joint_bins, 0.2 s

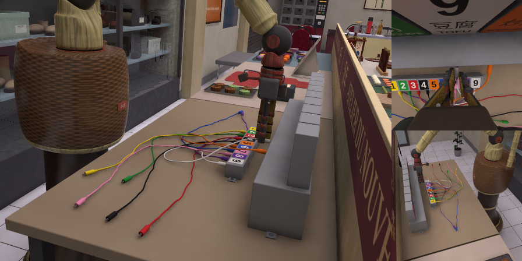R joints 7 44 29 65 0 43 -7, 716 -79 111, -1 0 -100, 0 -100 0, 10. Torso joints 348. Base. Camera 839 -1136 486, -28 90 -34, 94 32 7

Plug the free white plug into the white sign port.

128 133 125 122 128 133 128 0 128 128 128 128
